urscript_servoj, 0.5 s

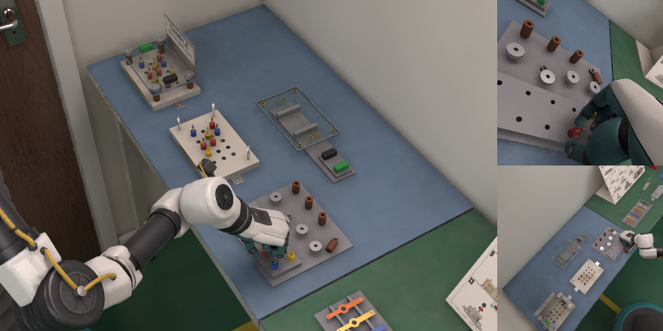R joints -21 47 97 11 -54 65, 346 -534 35, 0 0 -100, 73 -69 0, 11, tips 15 28 125, 15 65 125, 6 44 74, -10 40 66, -21 39 59. Torso joints 447. Base. Camera -352 -929 1145, 58 36 -74, 52 -85 -1
servoj([-0.3592, 0.8289, 1.6993, 0.1920, -0.9385, 1.1276])
rq_move(226)
set_thumb([0.015, 0.028, 0.125])
set_index([0.015, 0.065, 0.125])
set_middle([0.006, 0.044, 0.074])
set_ring([-0.010, 0.040, 0.066])
set_little([-0.021, 0.039, 0.059])
set_torso([0.447])
set_base([0.000, 0.000, 0.0000])

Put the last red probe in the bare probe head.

servoj([-0.3548, 0.8255, 1.6987, 0.1912, -0.9415, 1.1241])
rq_move(254)
set_thumb([0.015, 0.038, 0.125])
set_index([0.016, 0.056, 0.126])
set_middle([0.007, 0.044, 0.074])
set_base([0.000, 0.000, 0.0001])
